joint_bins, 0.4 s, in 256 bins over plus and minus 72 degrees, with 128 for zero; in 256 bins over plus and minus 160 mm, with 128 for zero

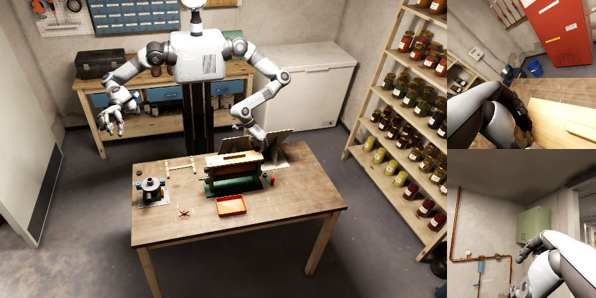R joints -11 60 5 122 -8 -41 104, 593 -420 557, 81 14 -57, 51 -63 58, 19, tips 16 22 123, 26 70 125, 6 44 75, -13 40 67. L joints 25 57 -61 122 15 -98 116, 476 235 254, -1 1 -100, -64 -77 0, 28, tips 17 -24 124, 25 -68 125, 6 -70 125, -13 -40 66. Torso joints 917. Base. Camera 1579 -204 1288, -73 17 -66, 22 98 1

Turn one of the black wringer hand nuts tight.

128 128 128 128 128 128 128 50 128 128 128 128 128 128 128 128 128 128 128 128 125 150 124 136 122 172 95 20 130 114 124 127 135 126 128 134 126 128 128 126 128 128 128 128
